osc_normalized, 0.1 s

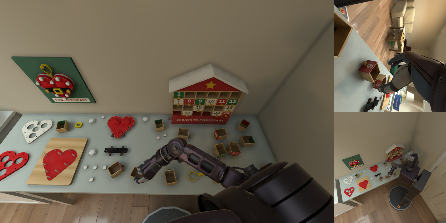R 343 -26 872, 54 46 -71, -65 76 0, 60, tips 13 3 105, 20 76 105, 5 76 105, -8 34 55, -18 33 50. Base. Head -26 52. Camera 118 -35 1521, 56 -27 -78, -44 -90 0

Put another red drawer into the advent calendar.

[0.000, 0.010, -0.023, 0.000, 0.000, 0.000, -0.49, 0.000, 0.000, 0.000, 0.000, 0.000, 0.000, 0.000, 0.000, 0.000, 0.000, 0.000, 0.000, 0.000, 0.000, 0.000, 0.000, 0.000, 0.000, 0.000, 0.000]
